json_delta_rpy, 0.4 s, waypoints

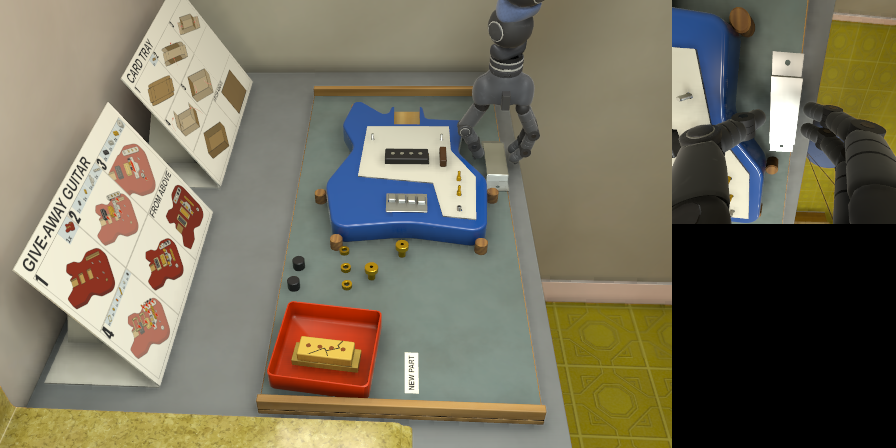R 639 -419 52, -1 0 -100, -96 -29 1, 48, tips 0 -36 176, 15 35 178, -15 34 178. Base. Camera 490 762 911, 29 -68 -67, -93 -35 -5

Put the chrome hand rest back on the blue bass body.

{"arm": {"position": {"x": -0.5, "y": -0.3, "z": -17.0}, "thumb": {"thumb_x": 0.0, "thumb_y": -0.1, "thumb_z": 0.0}, "index": {"index_x": 0.0, "index_y": 0.1, "index_z": -0.1}, "middle": {"middle_x": 0.0, "middle_y": -0.3, "middle_z": -0.1}}}
